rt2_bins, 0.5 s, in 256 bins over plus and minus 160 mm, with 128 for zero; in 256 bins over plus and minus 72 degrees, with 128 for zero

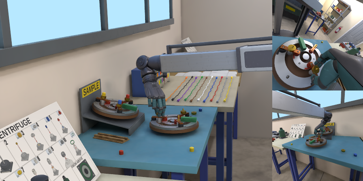R 729 -188 924, 1 0 -100, -56 83 -1, 31, tips 15 25 122, 24 70 123, 7 70 123, -8 32 78, -18 32 70. Base. Camera 368 1379 1369, 28 -94 -21, -96 -27 -4

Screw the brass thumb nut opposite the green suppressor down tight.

0 127 127 128 128 127 127 198 129 131 128 128 125 128 128 123 129 128 128 128 128 128 128 128 128 128
